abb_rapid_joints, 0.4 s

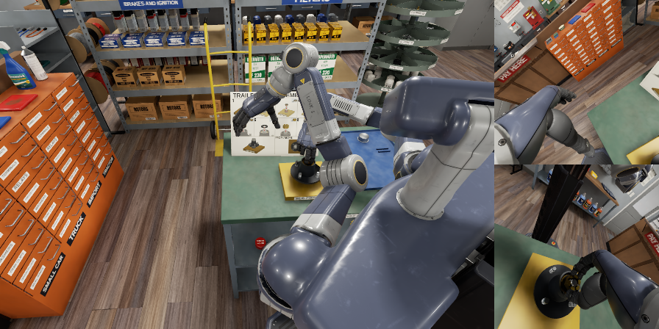R joints 45 87 -82 68 120 -107 -103, 462 -230 146, 0 0 -100, -67 74 0, 26, tips 15 23 124, 24 64 125, 7 64 125, -10 40 59, -21 40 54. L joints -63 97 39 65 -99 -114 43, 484 6 375, 2 -10 -99, -56 -82 8, 96, tips 15 12 123, 21 -106 124, 4 -106 125, -13 -107 122, -28 -104 102. Torso joints 579. Base. Camera -29 370 813, 61 -39 -69, -55 -84 -2
T_ROB_R: MoveAbsJ [44.6,87.0,-82.3,67.6,120.4,-106.7,-102.6], vmax, fine, tool0;
T_ROB_R: g_MoveTo 25.6;
T_ROB_R: Set_thumb [15.3,23.4,124.4];
T_ROB_R: Set_index [23.7,64.3,125.4];
T_ROB_R: Set_middle [6.5,63.7,125.0];
T_ROB_R: Set_ring [-9.6,39.9,59.1];
T_ROB_R: Set_little [-21.2,39.8,53.8];
T_ROB_L: MoveAbsJ [-62.8,96.9,38.9,64.7,-98.7,-114.3,43.4], vmax, fine, tool0;
T_ROB_L: g_MoveTo 96.0;
T_ROB_L: Set_thumb [15.0,12.0,123.1];
T_ROB_L: Set_index [21.1,-105.6,124.2];
T_ROB_L: Set_middle [4.0,-106.2,125.3];
T_ROB_L: Set_ring [-12.6,-106.9,121.5];
T_ROB_L: Set_little [-28.2,-104.4,102.2];
Set_torso [579.4];
Set_base [0.0,0.0,0.0];

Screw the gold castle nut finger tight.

T_ROB_R: MoveAbsJ [50.3,86.1,-81.7,72.7,121.1,-98.6,-90.5], vmax, fine, tool0;
T_ROB_R: g_MoveTo 10.0;
T_ROB_R: Set_thumb [16.3,42.9,119.4];
T_ROB_R: Set_index [22.3,53.7,122.3];
T_ROB_R: Set_middle [5.5,54.2,121.0];
T_ROB_R: Set_ring [-9.6,40.9,57.1];
T_ROB_R: Set_little [-21.3,40.8,51.5];
T_ROB_L: MoveAbsJ [-62.7,97.0,38.9,64.5,-98.8,-114.3,43.5], vmax, fine, tool0;
Set_base [0.1,-0.1,0.0];
